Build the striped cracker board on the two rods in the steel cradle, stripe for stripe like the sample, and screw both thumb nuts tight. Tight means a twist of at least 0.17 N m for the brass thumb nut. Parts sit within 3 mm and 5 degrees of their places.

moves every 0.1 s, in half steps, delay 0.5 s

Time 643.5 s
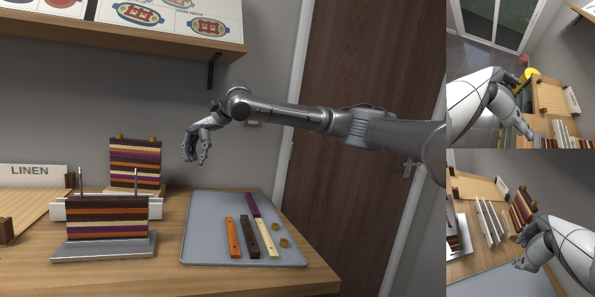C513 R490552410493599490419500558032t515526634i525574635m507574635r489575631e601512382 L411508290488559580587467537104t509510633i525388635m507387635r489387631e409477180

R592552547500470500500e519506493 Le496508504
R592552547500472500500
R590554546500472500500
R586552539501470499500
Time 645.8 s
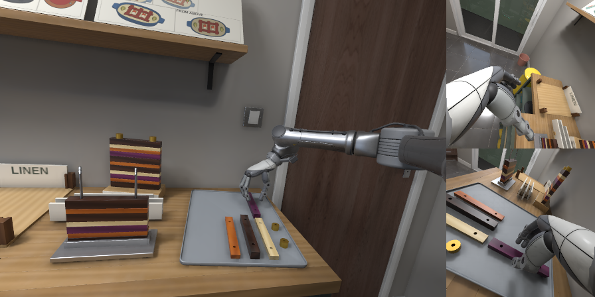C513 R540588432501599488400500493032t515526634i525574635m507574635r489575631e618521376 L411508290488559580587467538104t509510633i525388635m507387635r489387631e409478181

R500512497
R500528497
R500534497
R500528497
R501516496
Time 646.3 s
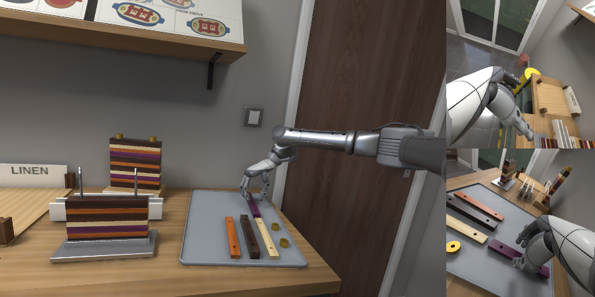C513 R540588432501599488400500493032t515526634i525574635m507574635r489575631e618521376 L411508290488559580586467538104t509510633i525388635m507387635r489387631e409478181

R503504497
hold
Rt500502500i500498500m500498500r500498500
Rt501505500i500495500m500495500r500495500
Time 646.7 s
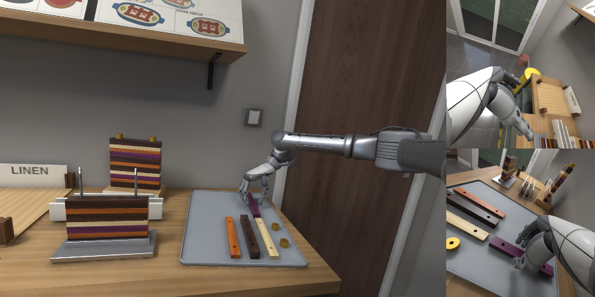C513 R540592432501599487400500493032t515526634i525574635m507574635r489575631e617524376 L411508290488559580586467538104t509510633i525388635m507387635r489387631e409478181

hold
Rt501504500i500495500m500495500r500495500
Rt501504500i500495500m500496500r500496500
Rt500504499i499497499m500499499r500495500
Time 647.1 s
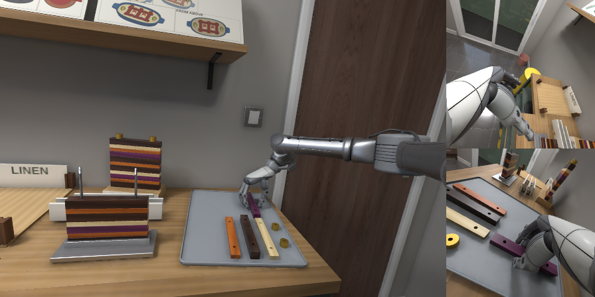C513 R540595432501599487400500493032t515526634i525574635m507574635r489575631e617525376 L411508290488559580587467538104t509510633i525388635m507387635r489387631e409478181

Rt501517495i498492497m500496498
Rt503528490i498487495m500493497r500496499
Rt503527490r500495498
Rt502526490i499485495m499492497
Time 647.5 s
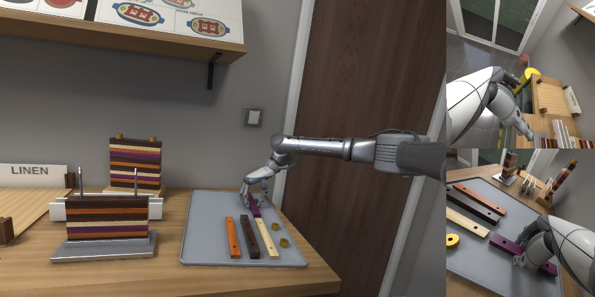C513 R540595432501599488400500493022t515531634i525569636m507569636r489569631e617525376 L411508290488559580586467538104t509510633i525388635m507387635r489387631e409478181

Rt502525491
Rt502524491i498486495m499493497
Rt502523492i498487496m500494498r500496499
R500492497t501522493i498488496
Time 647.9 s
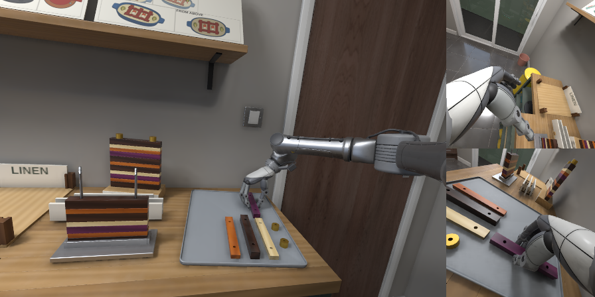C513 R540595432501599488400500493019t516533634i524568635m507568635r489567632e617525376 L411508290488559580586467538104t509510633i525388635m507387635r489387631e409478181

R501466493t501521493e500480503
R502438486501504499500t501520493e514458499
R509424457501514499500t501520494i499489497
R511424427501524501500t501519494m500495498
R509424412500532503500t501519494
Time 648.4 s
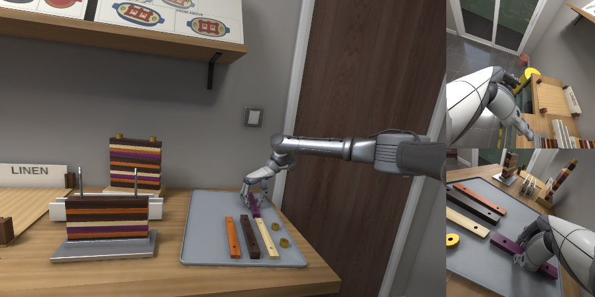C513 R540595432501599487400500493019t516533634i525568635m506568635r489567632e617525376 L411508290488559580586467538104t509510633i525388635m507387635r489387631e409478181

R496428411499536504500t501519494
R470434420497538503500t501518494
R442440427497536503500t500518495i499490497
R421444435500532503500t500518495
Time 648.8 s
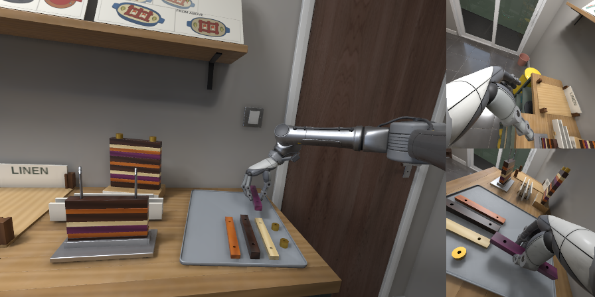C513 R541583426501599488400501500019t516533634i525568635m506568635r489567632e622517374 L410508290488559580586467538104t509510633i525388635m507387635r489387631e409478181

R412450445500530503500t500518495
R407454451499530504500t500518494
R403456456499530504500t500518494i499491497m500496499
R401458457500530503500t500518494
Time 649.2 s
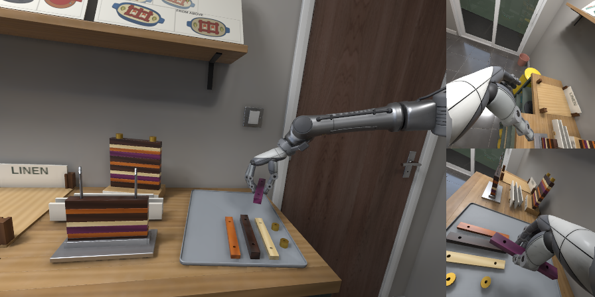C513 R535568408496599489404499528019t516532634i525568635m507568635r489567632e635496364 L411508289488559580586467538104t509510633i525388635m507387635r489387631e409478181

R400458459500530503500t500518495
R400458459500530503500t500518494
R401458457500530503500t500518494e388544545
R403458456501530501500t500518494
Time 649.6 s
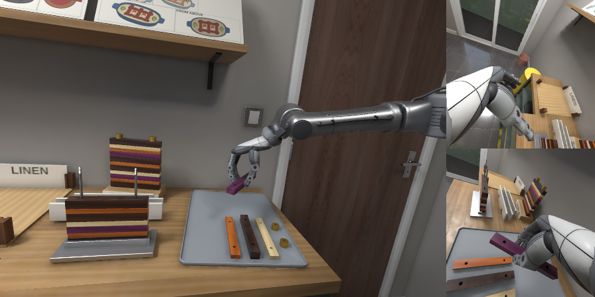C513 R516558398492599490412498548019t516532634i525568635m507568635r489567632e629502369 L411508290488559580586467538104t509510633i525388635m507387635r489387631e409478181

R403456456501530501500t500518494
R401458457501528501500t500518494
R401462457500528500500t500518494
R401464457499528501500t500518494i499490497m499495498
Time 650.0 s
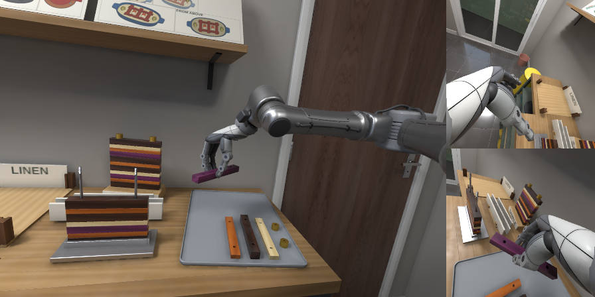C513 R498551391489599491423497564019t516532634i525568635m507568635r489567632e616511377 L410508290488559580586467538104t509510633i525388635m507387635r489387631e409478181

R400468456500530503500t500519494
R397476456501530501500t500519494e352488480
R397482456501532501500t500519494e358484470
R397490456501532501500t500519494
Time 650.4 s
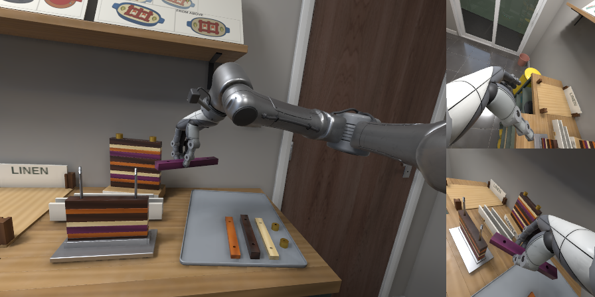C513 R474542382486599494441496580019t516532634i525568635m507568635r489567632e581517384 L410508290488559580586467538104t509510633i525388635m507387635r489387631e409478181

R401498457501530501500t500519494e374484452
R427514467501522501500t500519494e413478462
R458520481501514501500t500519494e452488476
R484520494t500519494e478502489
